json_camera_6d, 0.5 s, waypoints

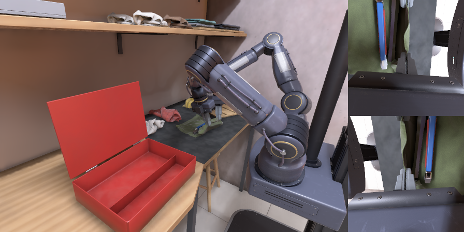R 246 8 1080, 1 100 5, -78 -2 62, 2. L 172 35 995, 31 87 38, 71 5 -70, 2. Base. Camera 471, 2 -93 -38
{"right": {"position": [0.246, 0.008, 1.080], "rotation": [-0.622, 0.043, -0.782, -0.783, -0.022, 0.621], "gripper": 0.002}, "left": {"position": [0.172, 0.035, 0.995], "rotation": [0.632, -0.492, 0.598, 0.709, 0.055, -0.704], "gripper": 0.002}, "base": [0.000, 0.000, 0.000]}

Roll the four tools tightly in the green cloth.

{"right": {"position": [0.241, -0.005, 1.077], "rotation": [-0.642, 0.164, -0.749, -0.759, 0.001, 0.651], "gripper": 0.000}, "left": {"position": [0.169, 0.031, 0.998], "rotation": [0.641, -0.382, 0.666, 0.724, 0.013, -0.690], "gripper": 0.002}, "base": [0.000, 0.000, 0.000]}
